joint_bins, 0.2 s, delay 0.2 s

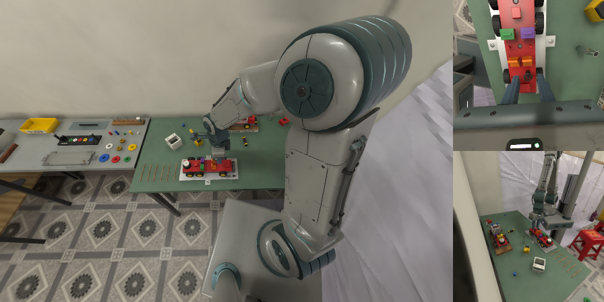R joints -39 19 12 126 -6 35 -54, 315 307 89, 0 0 -100, 94 33 0, 31. Torso joints 457. Base. Camera -9 186 674, 52 14 -84, 28 -96 1

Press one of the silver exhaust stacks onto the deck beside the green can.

124 142 120 101 129 141 122 71 128 128 128 128
